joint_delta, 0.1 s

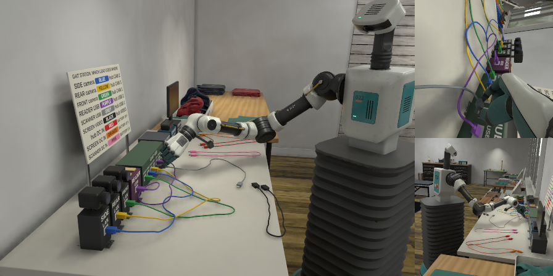R joints 24 44 85 50 -52 -63, 593 -524 852, 47 -47 -75, 72 70 1, 5, tips 17 33 125, 16 60 125, 7 46 62, -10 43 56, -22 42 51. Torso joints 283. Base. Camera 1225 519 1325, -61 -74 -28, -78 63 2

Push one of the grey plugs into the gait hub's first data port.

R476508509495555556495t502515495i503486495m500500500r500500500l500500500 B500500500
